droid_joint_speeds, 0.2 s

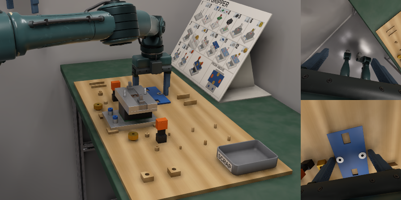R joints 90 26 -108 51 -78 76 -31, 613 -247 22, 0 0 -100, 82 -57 0, 86. L joints 116 35 -98 87 -70 98 -128, 489 169 255, 0 0 -100, 0 -100 0, 110. Torso joints 329. Base. Camera -305 -877 484, 75 52 -40, 57 -82 1

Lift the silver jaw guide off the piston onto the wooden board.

[0.23, 0.13, 0.03, 0.24, 0.01, 0.18, 0.10, 0.19, 0.00, 0.01, 0.00, 0.02, 0.00, 0.00, 0.01, 0.00, 0.000, 0.000, 0.000, 0.00]
